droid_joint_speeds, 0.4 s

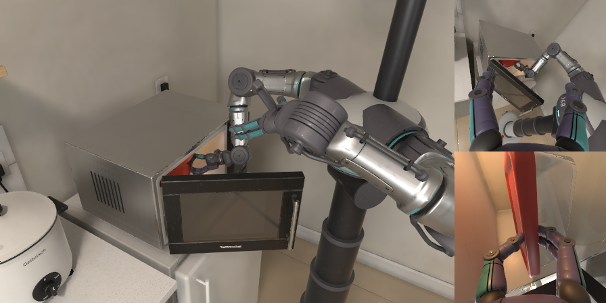R joints 91 44 22 107 -14 79 153, 384 -314 1037, 89 -32 -32, -30 11 -95, 11, tips 0 -11 94, 8 12 97, -8 12 96. L joints 122 62 87 101 -24 -60 71, 315 105 1412, 9 -92 -37, -88 -25 42, 83, tips 0 50 96, 8 -49 97, -8 -49 97. Torso joints 534. Camera 495 598 1671, -21 -82 -54, -97 24 1

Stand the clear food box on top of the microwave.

[0.41, 0.39, -0.66, 0.62, -1.02, 0.02, -0.07, 1.00, 0.000, 0.000, 0.000, 0.000, 0.000, 0.000, 0.000, 0.000, 0.000, 0.00, 0.00, 0.00, 0.00, 0.00, 0.00, 0.00, 0.00, 0.000, 0.000, 0.000, 0.000, 0.000, 0.000, 0.000, 0.000, 0.000, 0.000]
